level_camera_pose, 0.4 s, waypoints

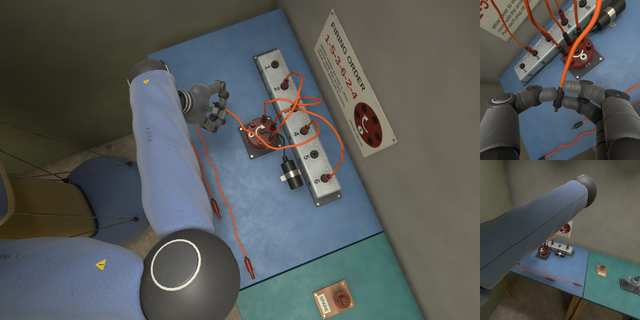R -51 918 328, 52 83 22, -29 41 -87, 6, tips 0 -16 158, 15 12 160, -15 13 160. Base. Camera 1121, 0 98 18, 100 0 0
R487729332552583522471541413006t500500500i500500500m500500500 B500500500

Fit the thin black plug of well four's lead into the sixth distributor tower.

R493729322570567524493541409000t500520487i500482490m500481489
